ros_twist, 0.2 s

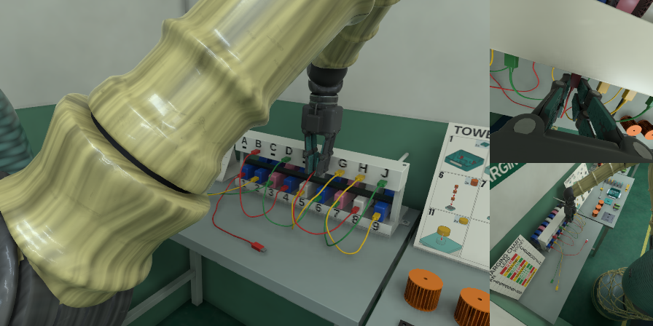R 714 -285 152, -1 0 -100, -17 -99 1, 15. Base. Camera -48 -472 435, 84 42 -34, 46 -89 2

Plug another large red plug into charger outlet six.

twist: {linear: {x: 0.026, y: -0.005, z: 0.001}, angular: {x: 0.01, y: 0.01, z: 0.00}}
gripper: {position: 0.008}
cmd_vel: {linear: {x: 0.000, y: 0.000}, angular: {z: 0.00}}
